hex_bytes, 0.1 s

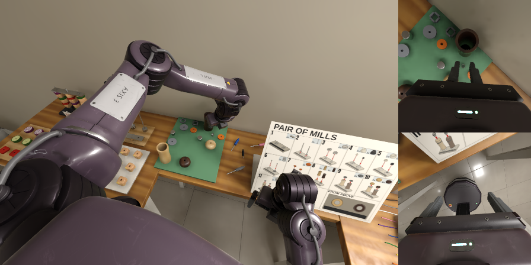R 221 588 154, 0 100 0, 84 0 -55, 110. L 69 587 551, -18 89 42, 93 0 38, 24. Base. Head 33 49. Camera 678, 0 76 65, 100 0 0

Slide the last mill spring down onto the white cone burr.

8008008008008008000007F2803825800800800C94800800800800800
